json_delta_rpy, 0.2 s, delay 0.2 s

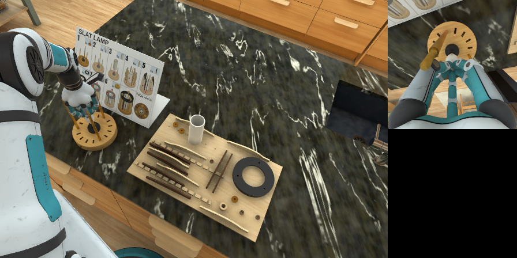R 403 513 150, 1 0 -100, -82 -57 0, 10, tips 0 -12 146, 13 -4 147, 8 11 146, -8 11 147, -13 -3 147. Base. Camera 190 -143 954, 45 32 -83, 66 -75 7

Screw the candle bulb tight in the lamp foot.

{"arm": {"position": {"x": -0.6, "y": 0.3, "z": 0.3}, "rotation": {"roll": 0.2, "pitch": -0.2, "yaw": -23.0}, "grip": 0.07}}
